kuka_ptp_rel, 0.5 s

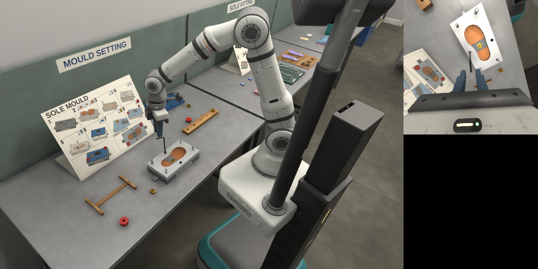R joints -40 20 113 2 47 -39, 416 307 175, -2 2 -100, -98 20 2, 22. Torso joints 478. Base. Camera -323 750 885, 56 -52 -64, -64 -77 6

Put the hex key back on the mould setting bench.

PTP_REL {A1 -0.57, A2 0.14, A3 -0.01, A4 -1.38, A5 -0.11, A6 2.65}
